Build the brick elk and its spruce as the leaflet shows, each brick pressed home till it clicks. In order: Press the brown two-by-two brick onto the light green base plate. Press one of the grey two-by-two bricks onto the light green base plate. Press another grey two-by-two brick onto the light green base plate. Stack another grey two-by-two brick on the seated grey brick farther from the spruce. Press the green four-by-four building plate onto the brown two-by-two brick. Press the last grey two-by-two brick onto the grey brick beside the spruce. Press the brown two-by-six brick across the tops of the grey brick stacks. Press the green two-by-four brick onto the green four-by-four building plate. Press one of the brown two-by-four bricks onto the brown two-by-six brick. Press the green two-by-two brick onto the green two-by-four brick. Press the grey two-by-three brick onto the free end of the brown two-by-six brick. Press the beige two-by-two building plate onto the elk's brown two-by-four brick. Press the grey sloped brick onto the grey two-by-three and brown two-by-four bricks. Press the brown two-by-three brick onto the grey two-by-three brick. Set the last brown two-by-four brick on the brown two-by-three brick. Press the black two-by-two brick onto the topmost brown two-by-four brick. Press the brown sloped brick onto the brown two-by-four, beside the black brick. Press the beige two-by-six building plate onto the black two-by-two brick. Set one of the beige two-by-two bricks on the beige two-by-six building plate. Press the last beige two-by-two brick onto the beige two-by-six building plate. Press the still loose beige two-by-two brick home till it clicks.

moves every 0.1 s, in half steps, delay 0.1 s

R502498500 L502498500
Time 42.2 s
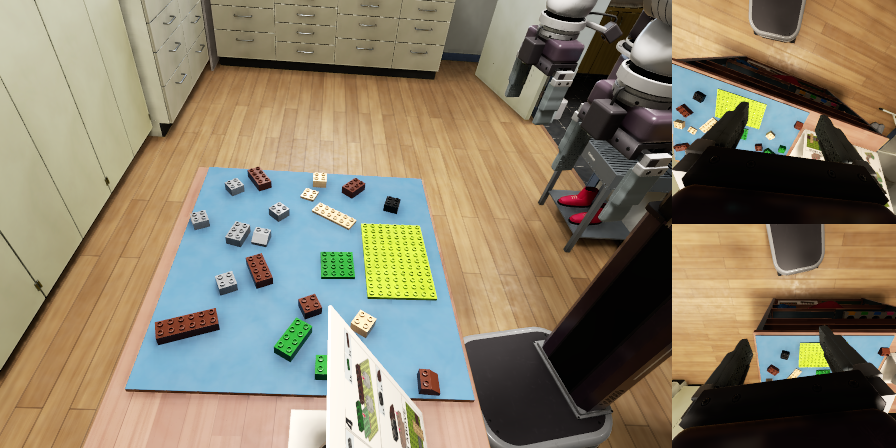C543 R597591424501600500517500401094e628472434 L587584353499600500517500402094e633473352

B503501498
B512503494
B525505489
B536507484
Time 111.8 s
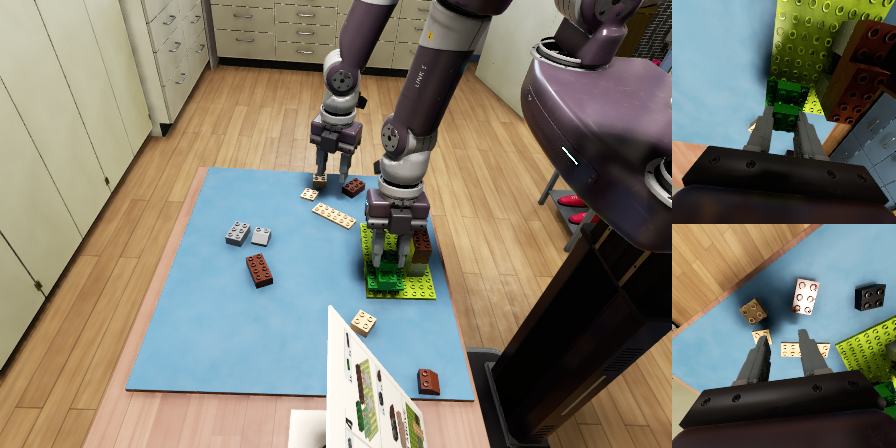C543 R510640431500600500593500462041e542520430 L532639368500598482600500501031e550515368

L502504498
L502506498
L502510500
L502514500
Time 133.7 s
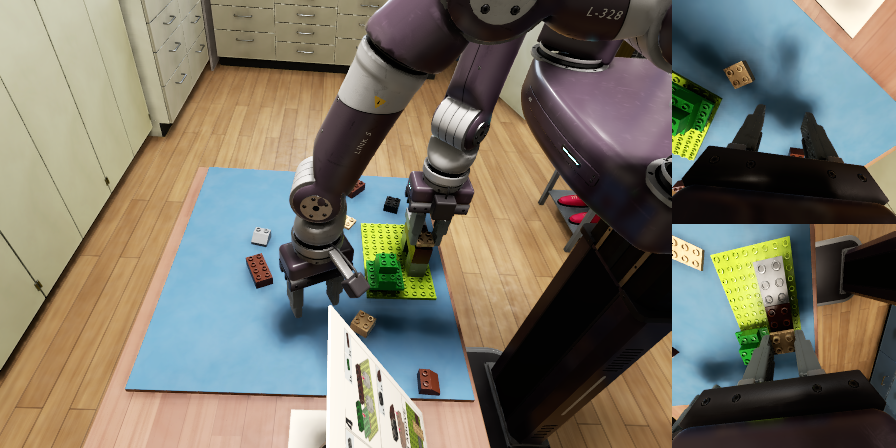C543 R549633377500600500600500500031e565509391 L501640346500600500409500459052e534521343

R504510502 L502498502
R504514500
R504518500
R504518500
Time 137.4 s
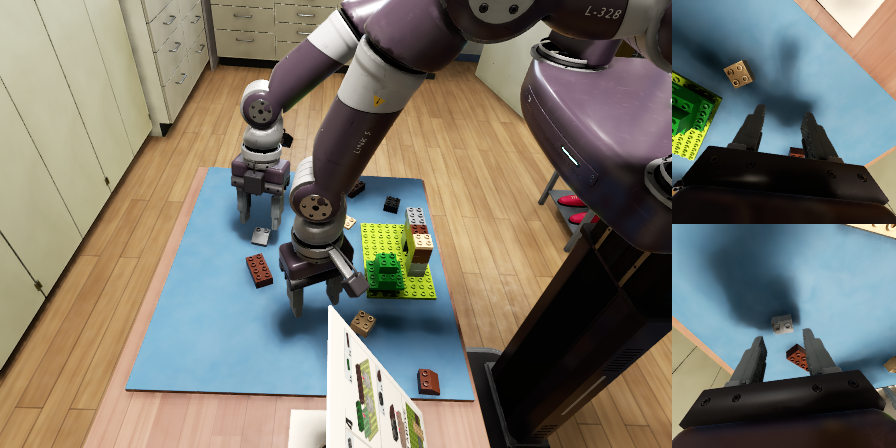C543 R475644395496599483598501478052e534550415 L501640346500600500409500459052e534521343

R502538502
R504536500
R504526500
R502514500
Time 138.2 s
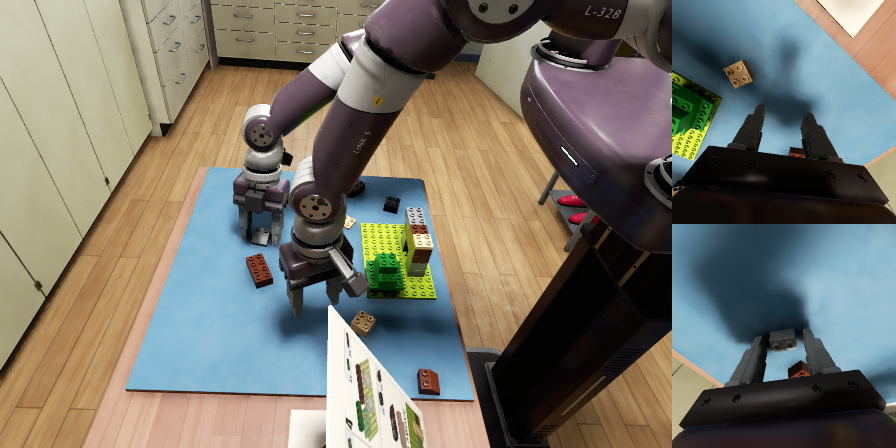C543 R475655395496599483597500477052e535561415 L501640346500600500409500459052e534520343

R504496502500500500460
R504498500500500500468
R504498500
hold
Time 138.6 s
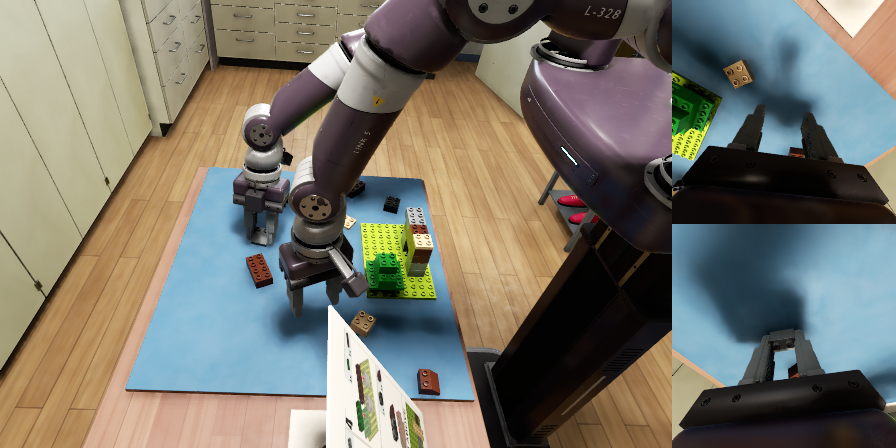C543 R475654395496599483597500477031e535561415 L501640346500600500409500459052e534521343

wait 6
R514478501 L489500514502500502500
R530460499498498500500 L473502531504500502500
R564454495500494500500 L454502550508500504500
R600456493500492500500 L441506565512500507500
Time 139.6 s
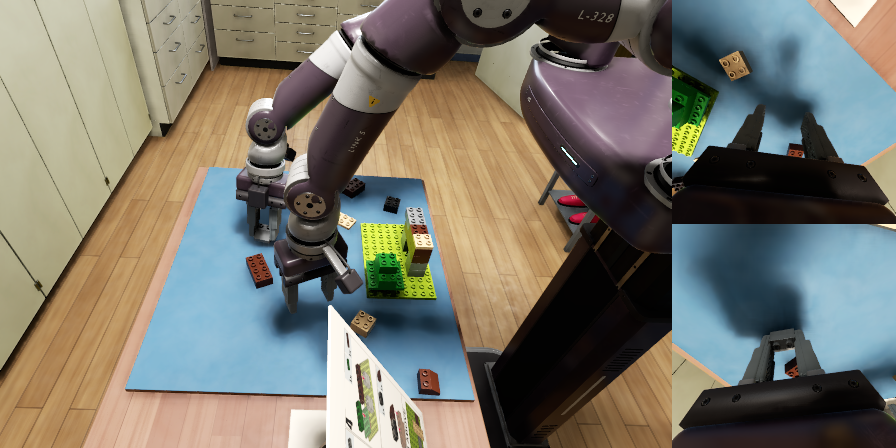C543 R479649395495598483598501478031e536545414 L496641351499600502409500459052e533524345

R617456491500490500500 L435506573514500509500
R621460492500488498500 L435506571514500509500
R619462492500488498500 L441504563514500507500
R617462491500488498500 L451504554512500505500
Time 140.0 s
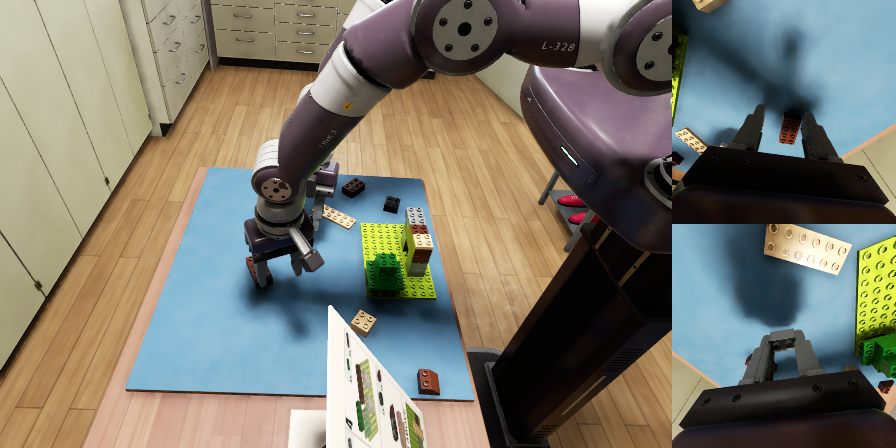C543 R503641393495598483599502485031e545523412 L482643366495599511409500459052e531535351

R619464492500488498500 L466502536
R621464492500488496500 L483500519
R621462492498488496500 L494498508502500502500
R617464491498490498500
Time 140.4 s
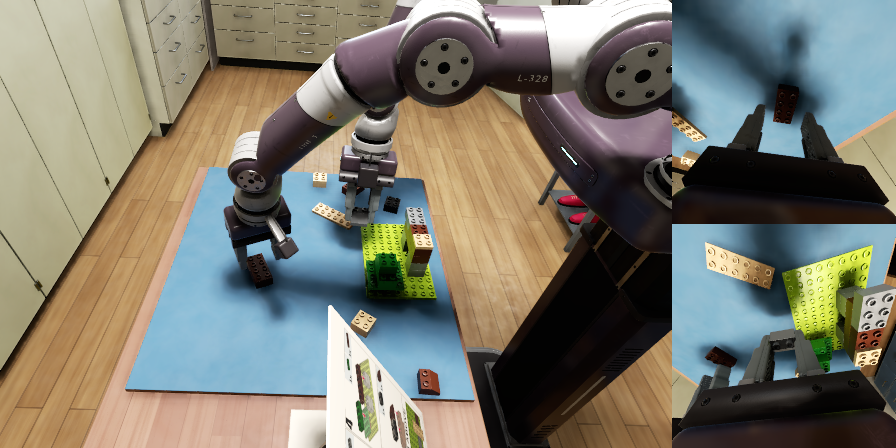C543 R528633391497599483600502494031e559510411 L475643373494599515409500459052e531540352

R605474491500492498500
R588488494500492496500
R554502497
R522510497
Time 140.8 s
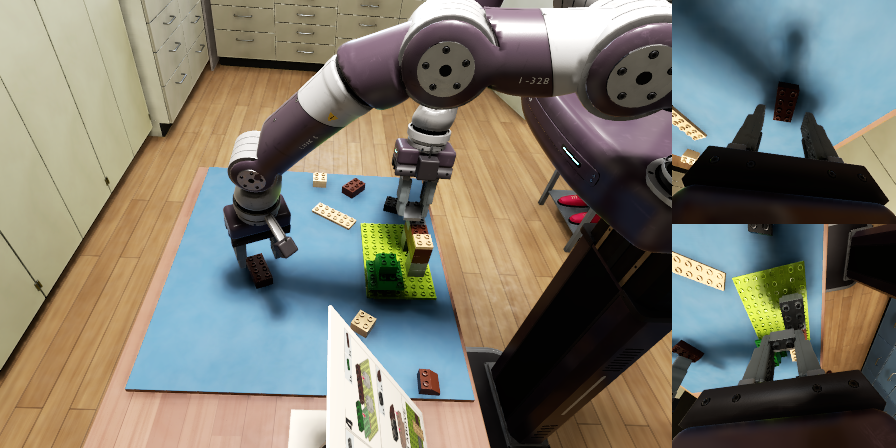C543 R547628390499599483600501499031e570506410 L475643373493599516409500459052e531541352

R506508498
R504502500
hold
hold
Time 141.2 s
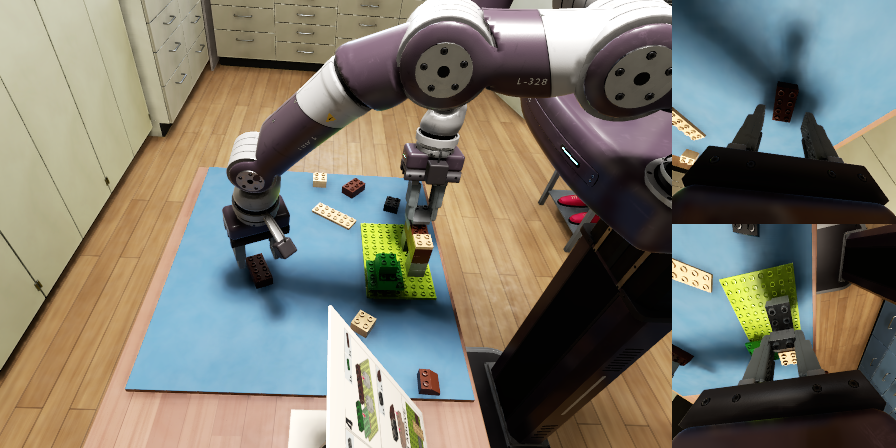C543 R550630390500598483600500500031e571507410 L475644373493599516409500459052e531541352

hold
hold
R500500500
R500500498
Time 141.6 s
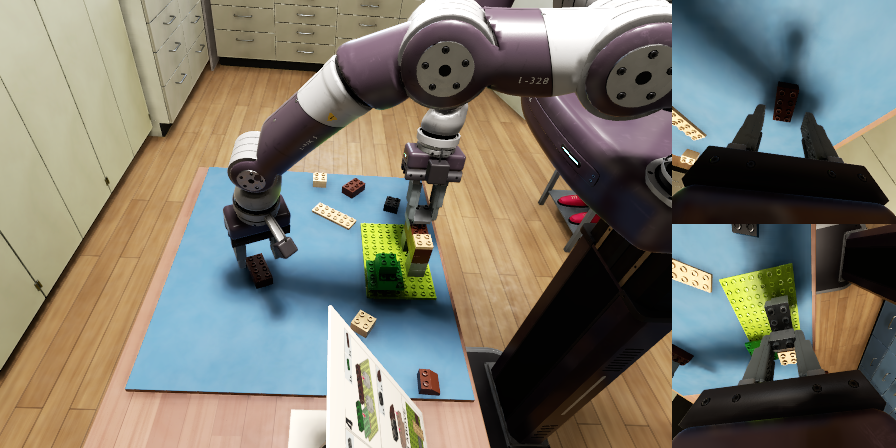C543 R550630390500598483600500500031e571507410 L475643373493599516409500459052e531541352

hold
hold
hold
R502506500
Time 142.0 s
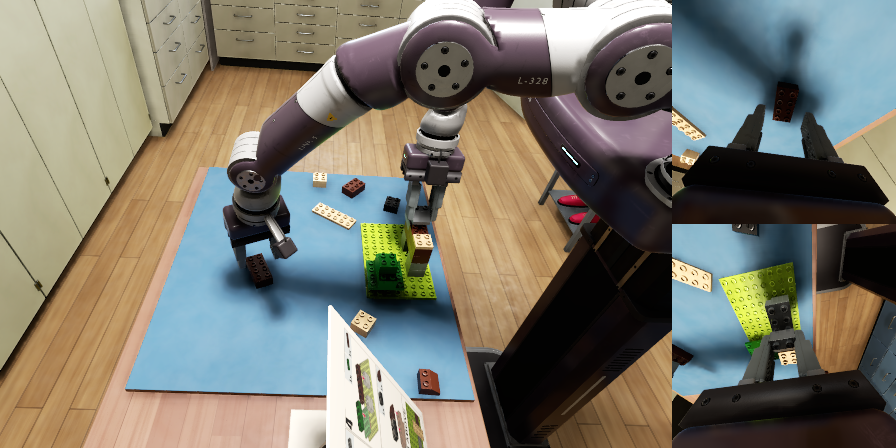C543 R550630390500598483600500500031e571507410 L475643373493599516409500459052e531541352

R502514500502500500500
R502512500
R502508500
R502510500
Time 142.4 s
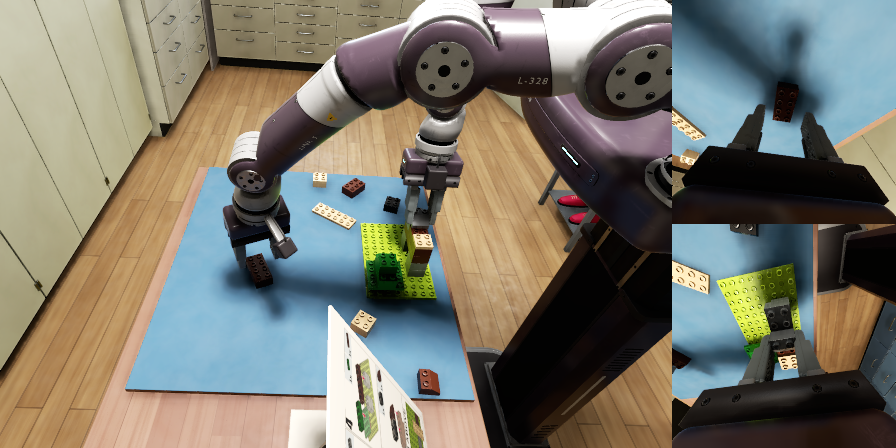C543 R550632390500599484600500500031e570509409 L475643373493599516409500459052e531541352

R502514500
R502520500
R502520500
R502510500
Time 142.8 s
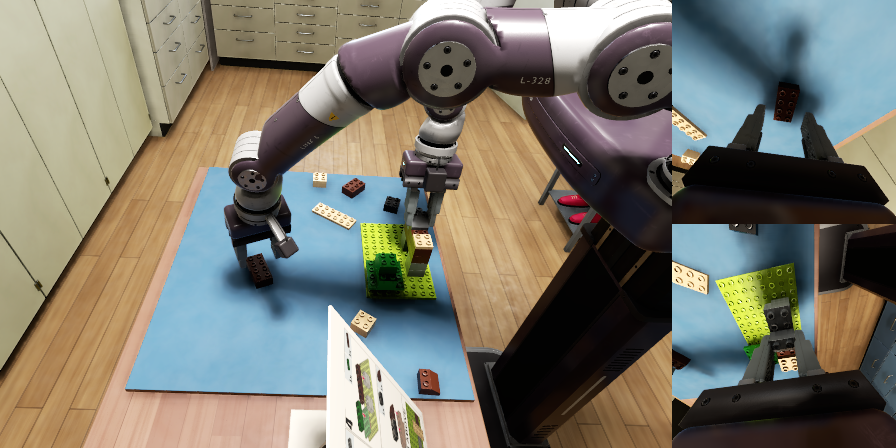C543 R550633390500599483600500500031e570511409 L476643373493599516409500459052e531541352

R502504500
R502502500
hold
hold
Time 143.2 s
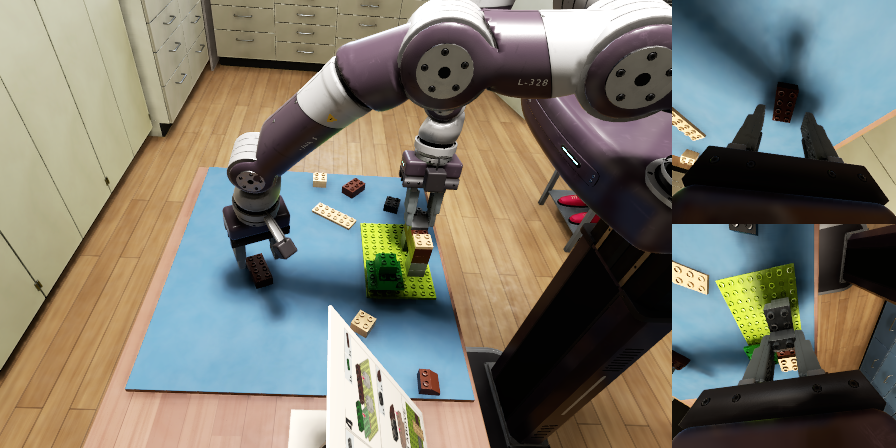C543 R549633390500599484600500500031e570510409 L475643373493599516409500459052e531541352

hold
R502502500500500500510
hold
R502500500
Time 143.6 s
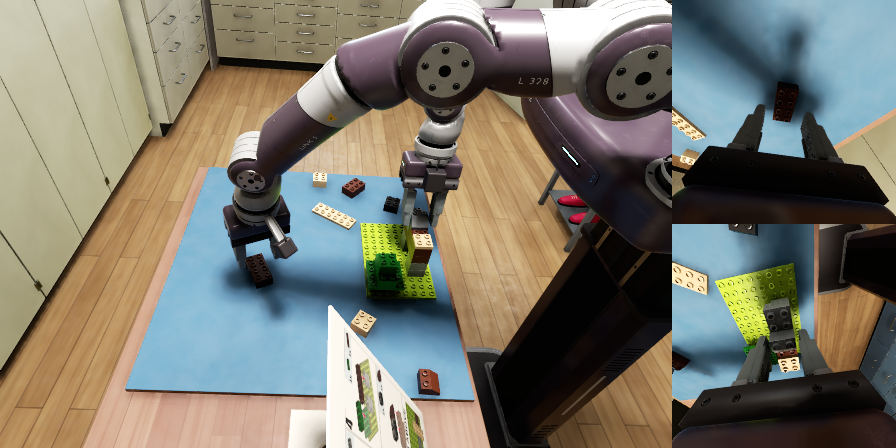C543 R549634390500599484600500500041e570511409 L475643373493599516409500459052e531541352

hold
R504494500
R502476500
R498458506502504500500
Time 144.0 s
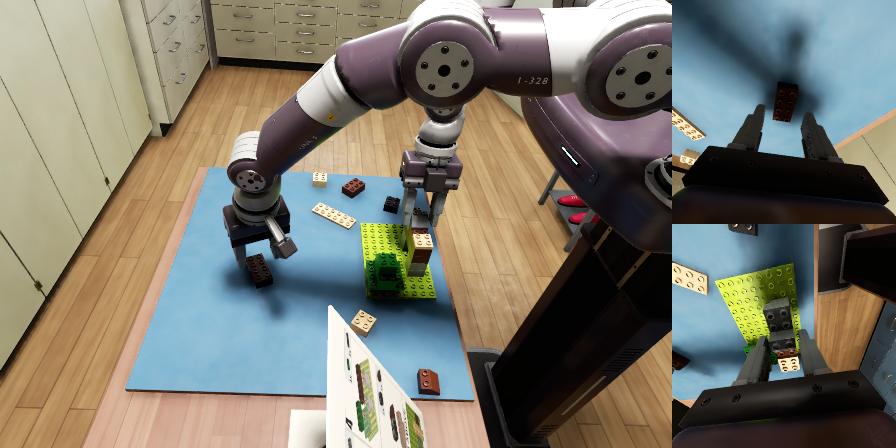C543 R549632390500599483600500500041e571509409 L475643373493599516409500459052e531541352

R482452535504516500500
R465458564506528500511
R452488586508536498500
R445520598510540496500
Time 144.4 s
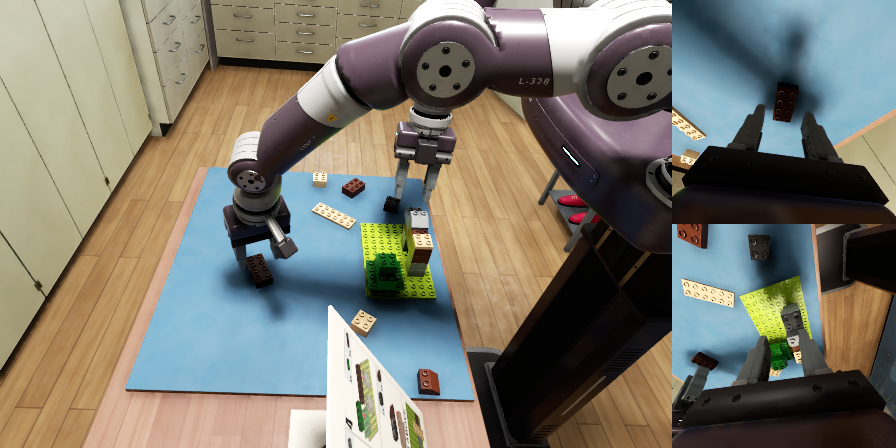C543 R543624401497599487598500482052e566501415 L475643373493599516409500459052e531541352

R443536601510544496500
R443540601510546496500
R447544600512544497500
R451546596510542496500
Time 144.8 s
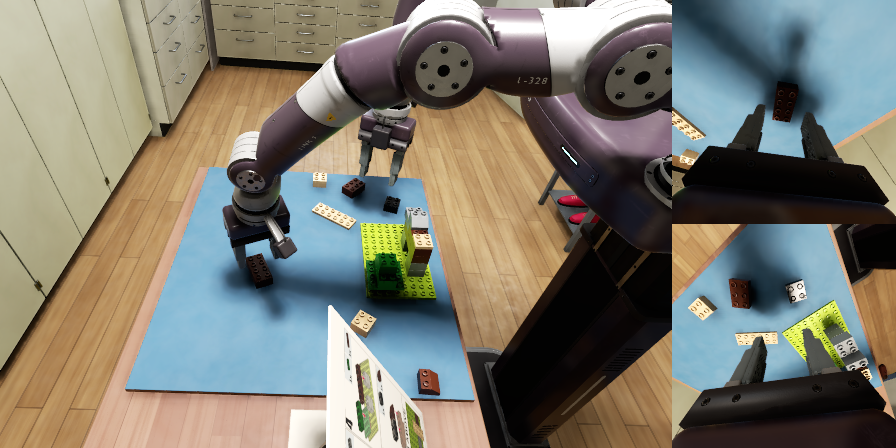C543 R530632423499600495587499451052e549507426 L475643373493599516409500459052e531540352

R460550580508536498500
R471552561508526498500
R486542535506516500500
R497526514502510500500
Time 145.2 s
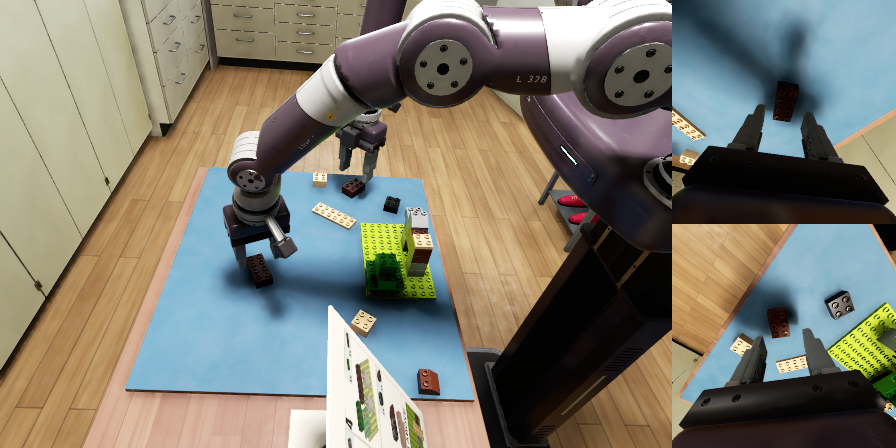C543 R523643436500600499576499435052e539517434 L475644373493599515409500459052e531540352

hold
R504502500
hold
hold
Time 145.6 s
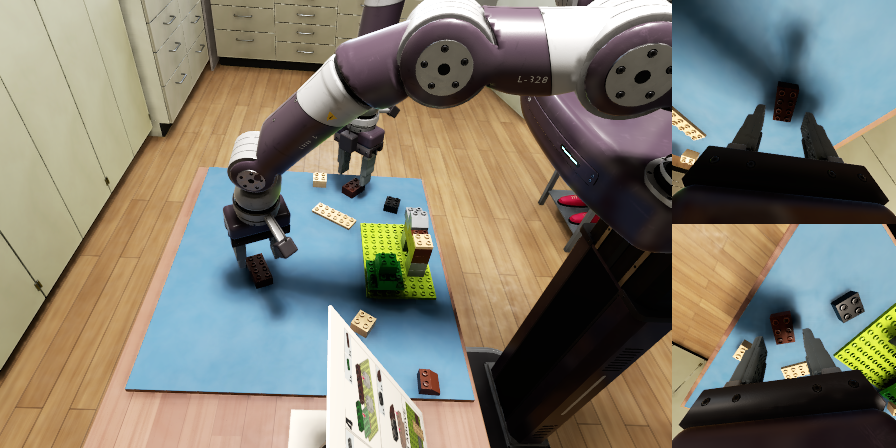C543 R523644436500600499574499433052e538518435 L475643373493599516409500459052e531540352

R500516500
R500534500502500500500
R502538500
R502532498
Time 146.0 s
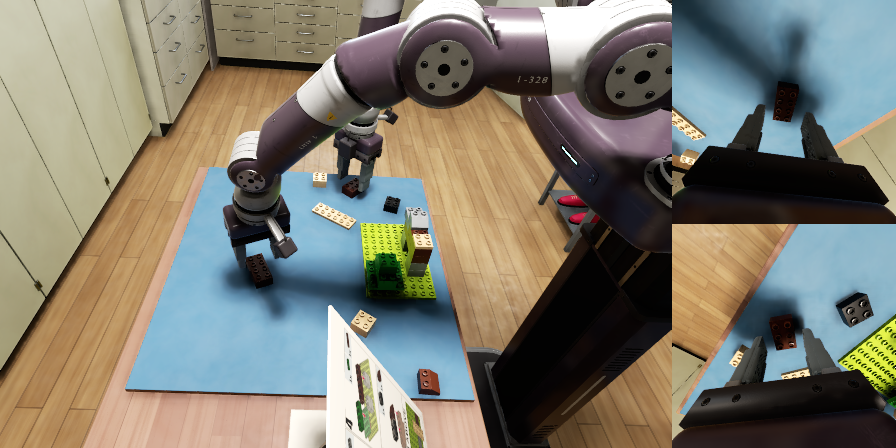C543 R523649437500600500574500433052e537522435 L475643373493599516409500459052e531540352

R502524498
R502514500
R502506500
hold
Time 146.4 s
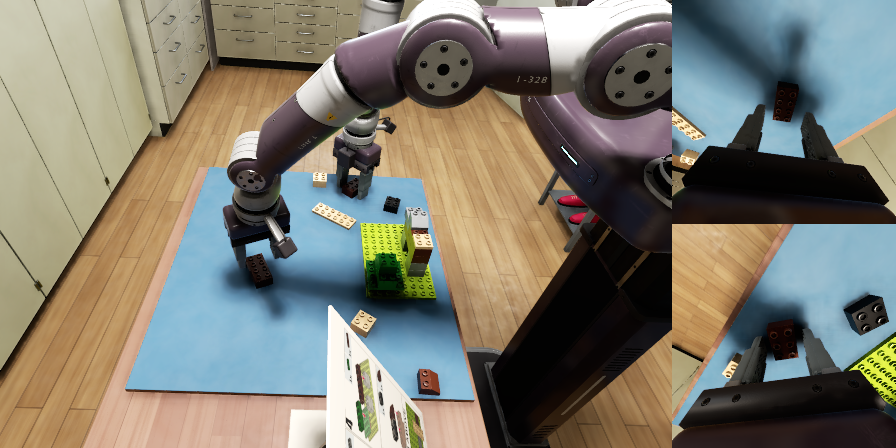C543 R523654437500600500574500433052e536528435 L475643373493599516409500459052e531540352

hold
R502496498500500502460
R502498498500500500460
R502498500500500500460
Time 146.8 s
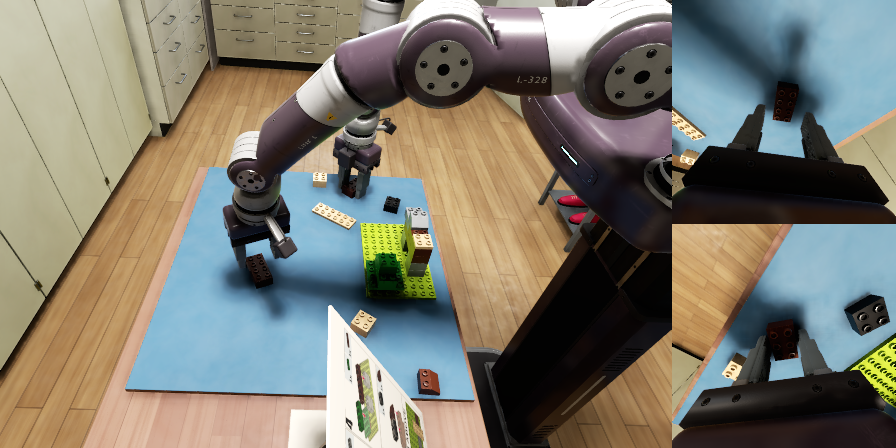C543 R523654436500600500574500433031e536528435 L475643373493599516409500459052e531540352

hold
hold
hold
R508478490500494500500
R517458479500488500500
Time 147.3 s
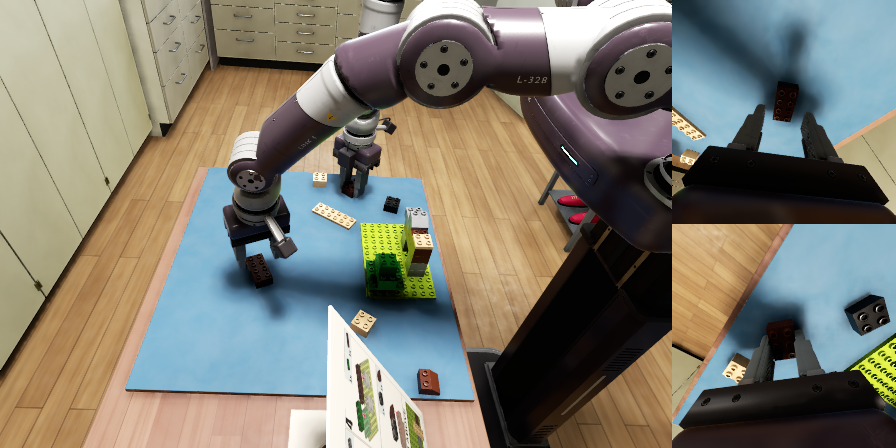C543 R523654436500600500575500433031e536526434 L475644373493599516409500459052e531540352

R536444454500474500500
R553436426500460500500
R564434415500452498500
R568436411500450498500
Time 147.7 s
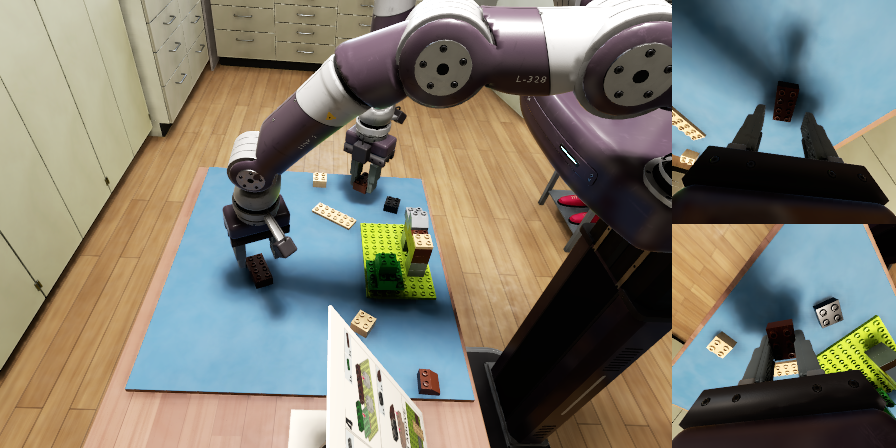C543 R531641425499600500588501452031e542512423 L475643373493599515409500459052e531540352

R568440411500448498500
R568446415500450500500
R566466425500458500500
R555490438500468500500
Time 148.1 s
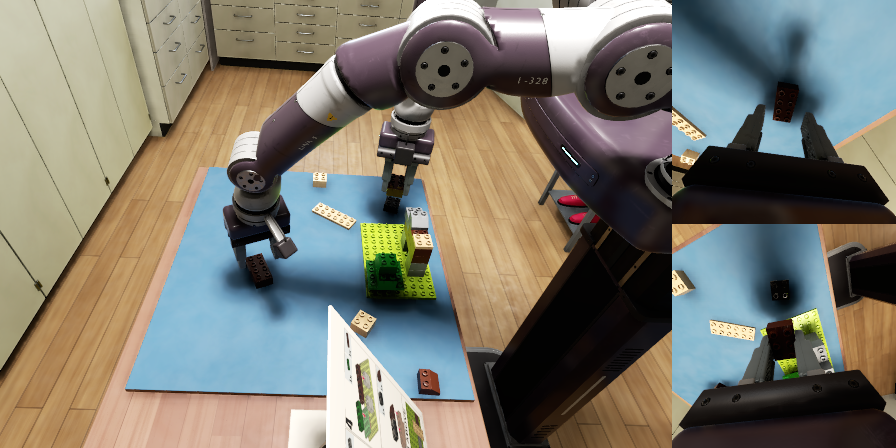C543 R544628406499600500599501488031e554501407 L475643373493599516409500459052e531541352

R534508464500482500500
R515518489500492498500
R504514500
Re533510518
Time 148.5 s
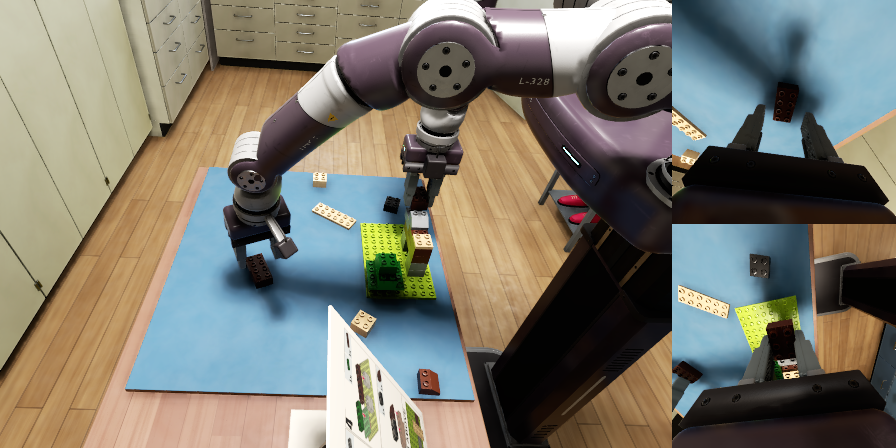C543 R550630399500600500600500500031e555503401 L475643372493599516409500459052e531541352

R502498500500500502500
Re557510527
Re539508518
hold
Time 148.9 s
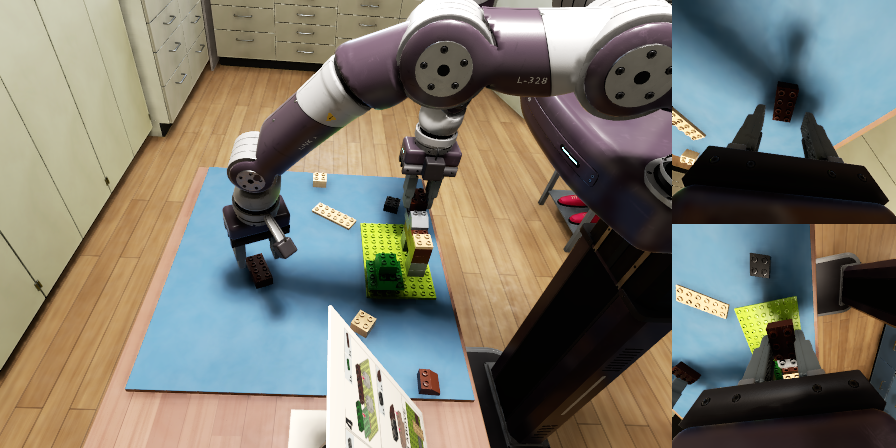C543 R550630399500600500600500500031e555503401 L475643373493599516409500459052e531540352

hold
R500502496 L502516500500498500500
R502506492500498500500 L502534500500496500500
R502506494 L502540500
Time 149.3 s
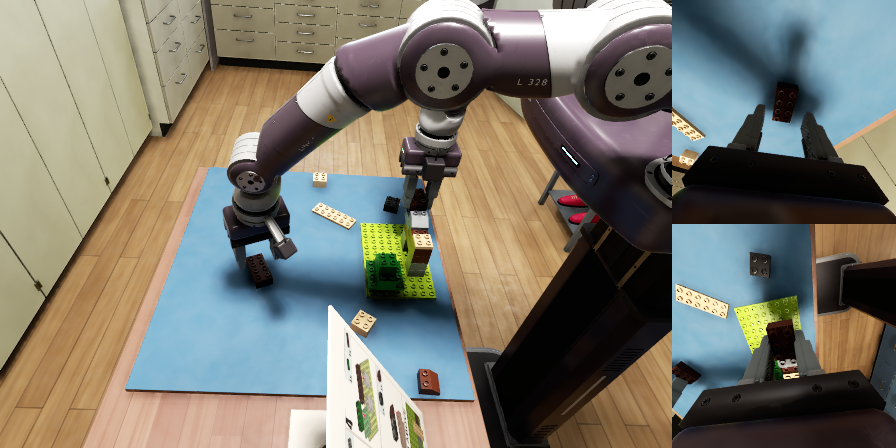C543 R549631399500600500600500500031e555503401 L475645373493599516409500459052e531542352

R500504496 L502536500
R500504500 L502524500
R502506500 L502514500500500502460
R504510500 L502506500500500502460
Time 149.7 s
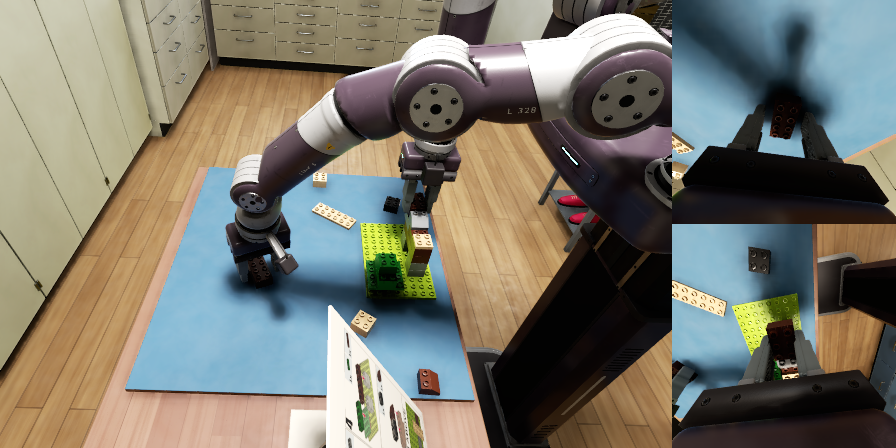C543 R549632398500600500600500501031e554505400 L475653373493599515409500458051e531551352

R504516500 L502500500500500502463
R502518500
R502518500
R502510500
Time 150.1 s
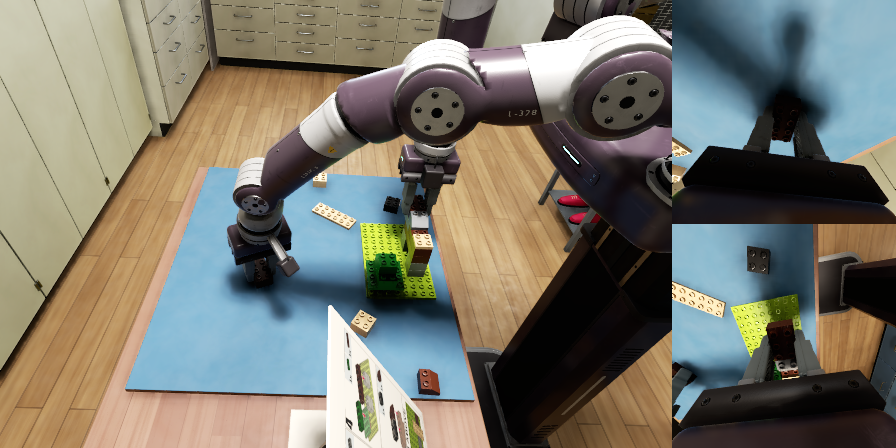C543 R549634398500600500600500501031e554506400 L476654373492599515409499458031e531551352

R502502500
hold
R502500500
hold
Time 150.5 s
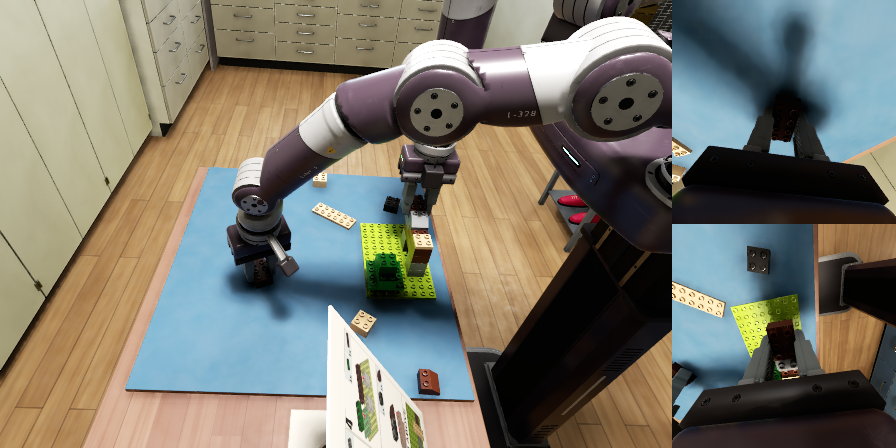C543 R549634398500600500600500501031e554506400 L475654373492599515410500457031e531551352

hold
R502500500500500500510 L504478500500502500500
L512456505500504500500
L537438516500508500500
R504496502 L569432525500512500500
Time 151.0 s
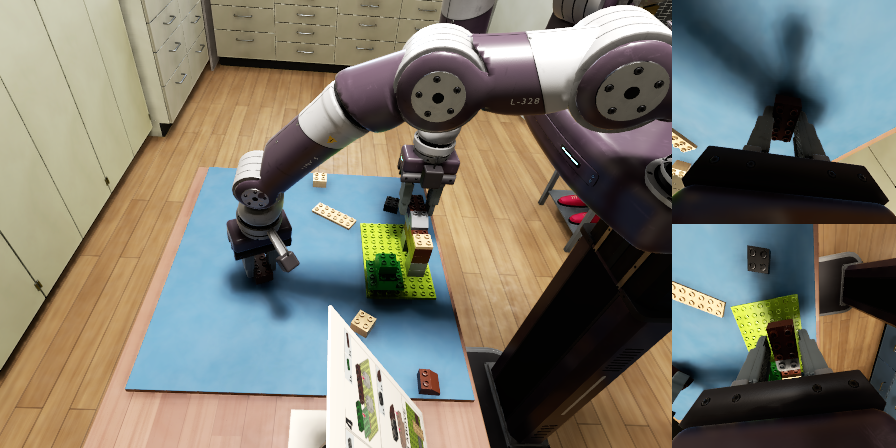C543 R549634398500600500600500501041e554506400 L477648373492598516409499459031e531540353

R504480502 L591440532500516500500
R504462506 L602454537500516498500
R499452528500508500500e505456528 L604464541500518498500e519460517
R491456554500516500511 L604468541500518498500
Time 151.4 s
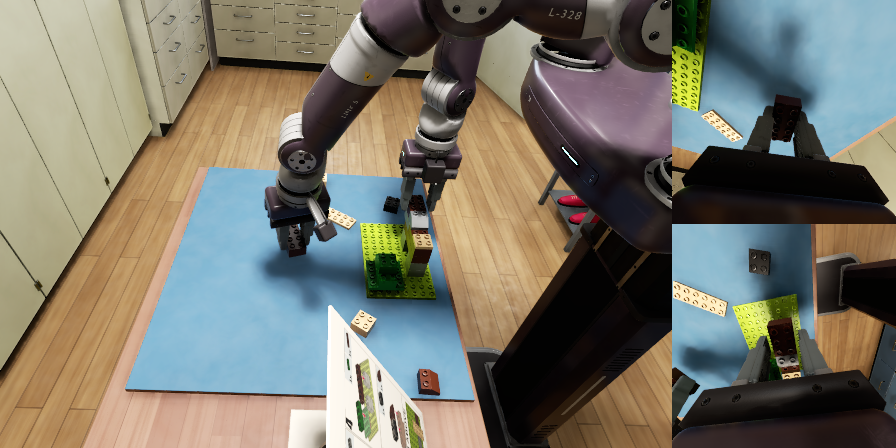C543 R549628399500600500600500500041e556499403 L496636380493598516405498470031e538520359

R488486576502522500500 L606468541500518500500
R486520589502524500500e467518571 L606470541500518500500
R486538591502524500500e455538574 L604470541500518498500
R486546585500524500500e474524541 L604470541500518496500e548456534
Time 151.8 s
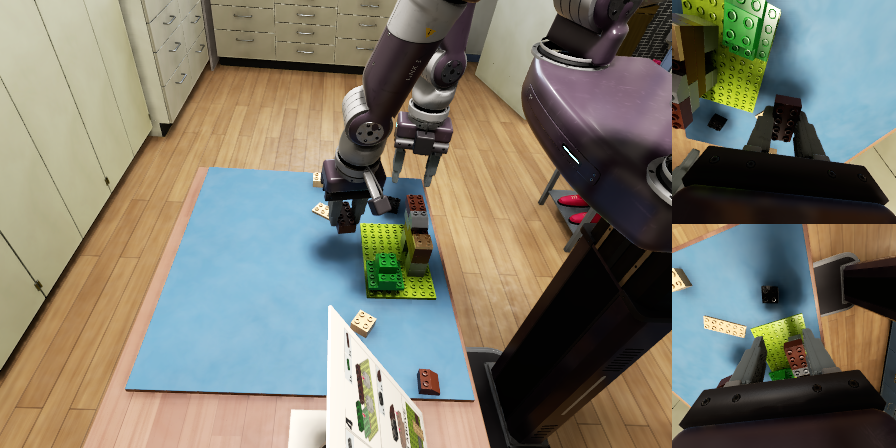C543 R547627416500600500599500484052e549501418 L518630389495598516402497483031e550508367

R491552568500522500500e465552562 L606470539502518496500e555460533
R496552550500516502500 L604472537502516498500
R499538526502510502500 L595480532500514498500
R502522508 L579492526500510496500
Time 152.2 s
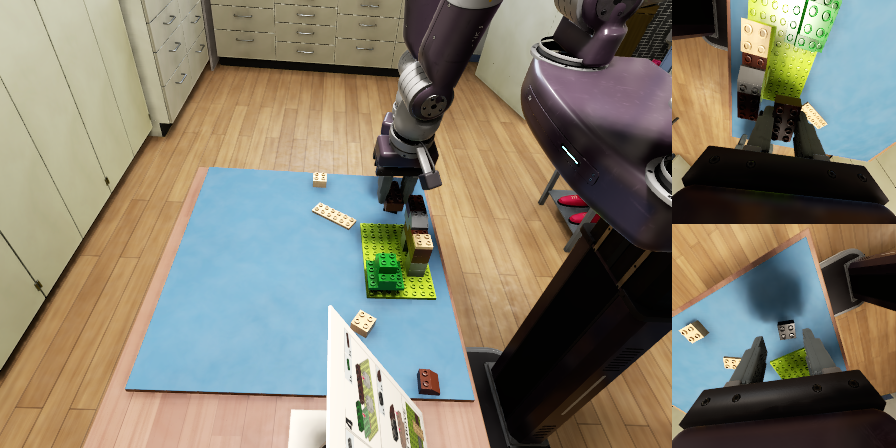C543 R545638429500600499595500470052e543511429 L540624397497599517400498495031e562501373

R502510500 L549504514502506496500
L520512505
L506508502
hold
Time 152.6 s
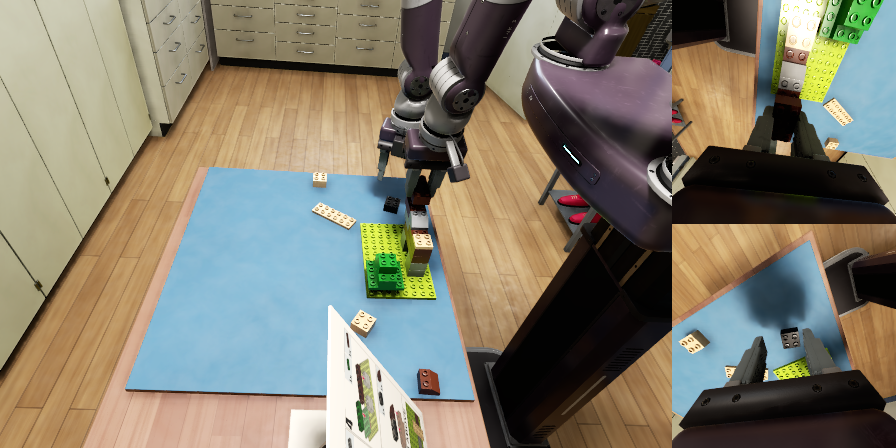C543 R545640430500600500595500469052e543513429 L549625400500599517400500498031e566502374

hold
hold
hold
hold
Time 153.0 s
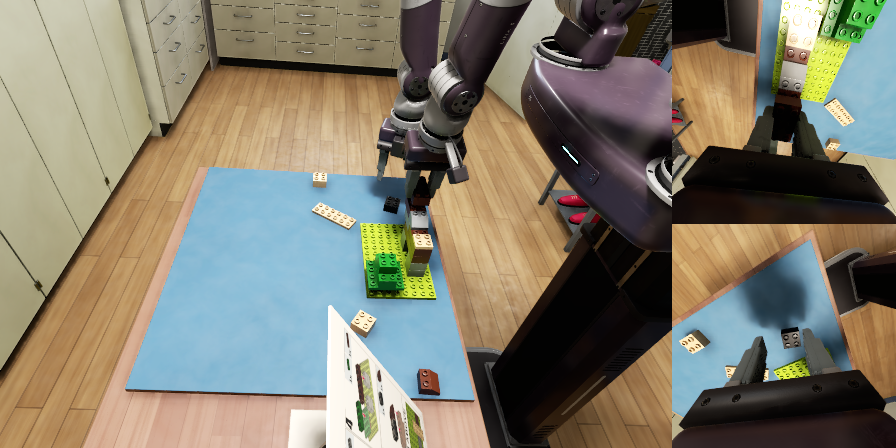C543 R545640430500600500595500469052e543513429 L549625400500598517400500499031e566502374

L500500496
R500498496
hold
R502498498
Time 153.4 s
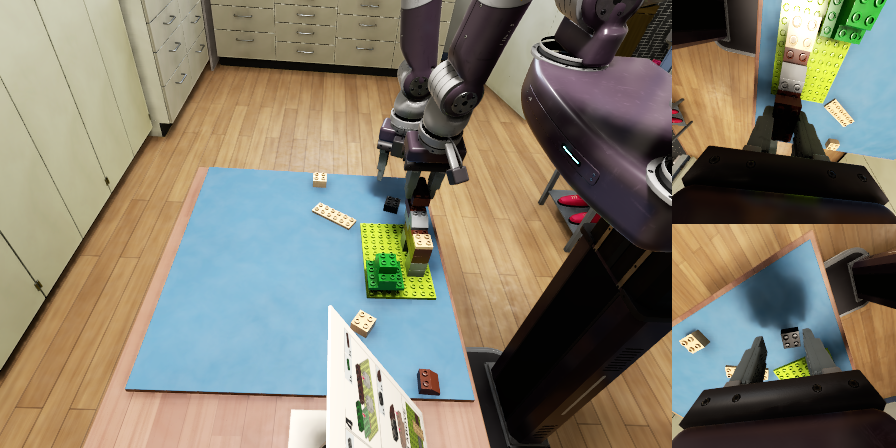C543 R544640430500600500595500469052e543513429 L548625400500598517400500499031e566502374

hold
hold
L500502498
L498504496498500500500
L500506496
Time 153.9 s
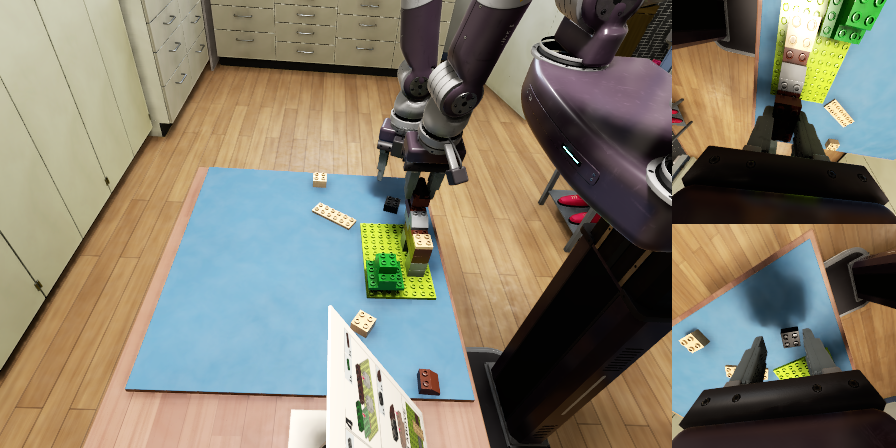C543 R544640430500600500595500469052e543513429 L548626400500599517400500499031e565503375

L502506498
L502504500
L502504498
L502510496
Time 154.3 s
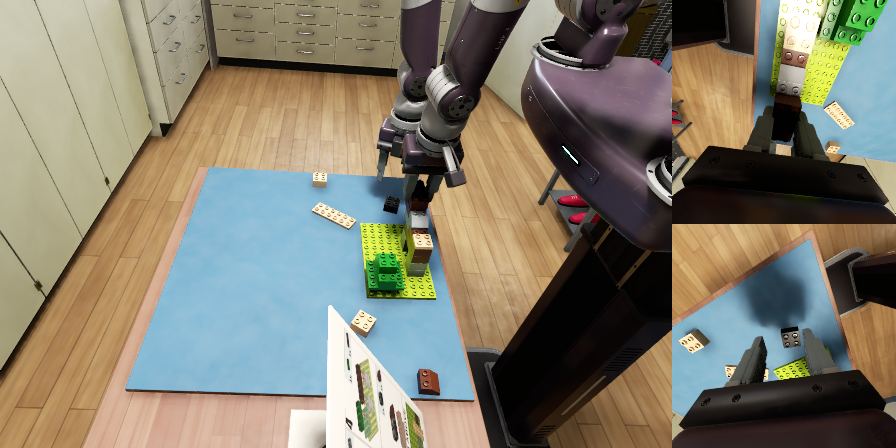C543 R544640430500600500595500469052e543513429 L548627400500599516400500498031e565504375

L502516492
L502520490500500502500
L502522490
L502512492
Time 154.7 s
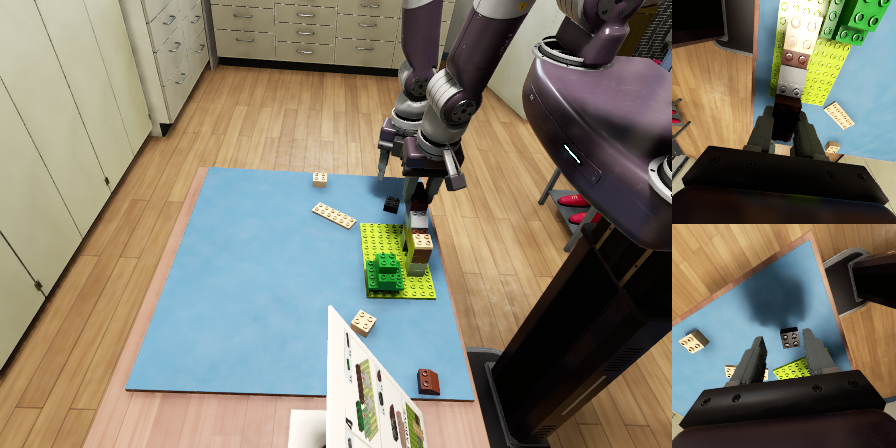C543 R545640430500600500595501469052e543513429 L548628400499598518400499498031e565505374

L502504496
L502502496
hold
hold
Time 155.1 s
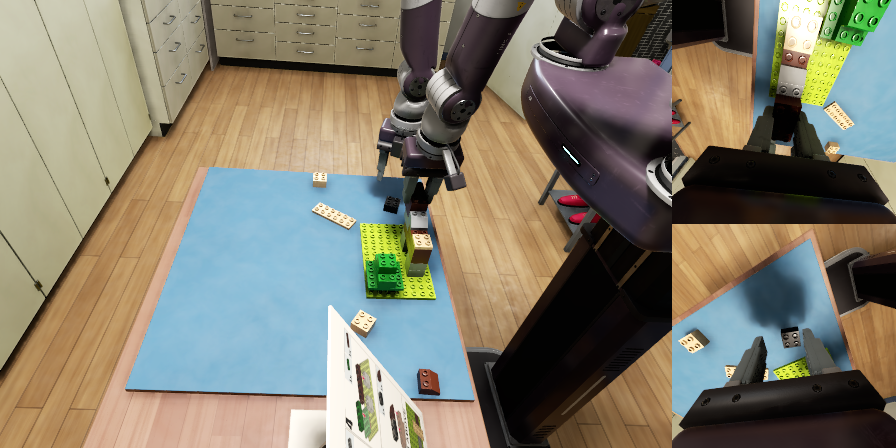C543 R544640430500600500595500469052e543513429 L548628400499599517400499498031e565505374

hold
L504502496500500500510
hold
hold
hold
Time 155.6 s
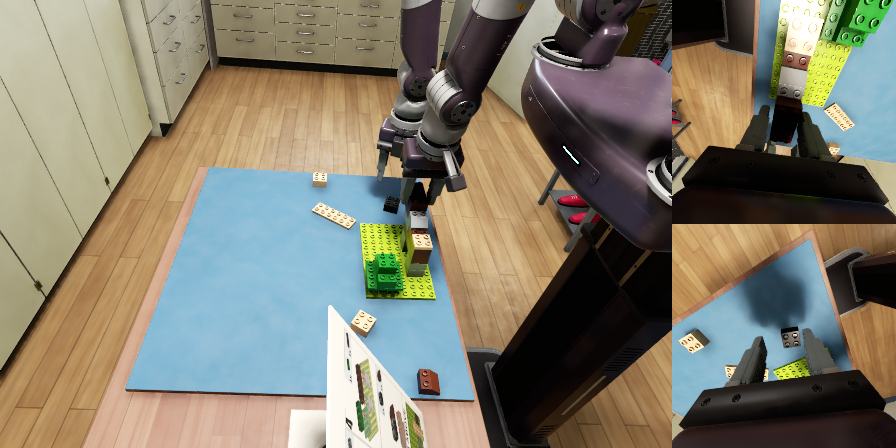C543 R544640430500600500595500469052e543513429 L548628399499599517400499498041e566505374

L502486500
L502466500500500498500
R502504490 L505452484501492484500
R503512472500502500500 L510448458500480466500
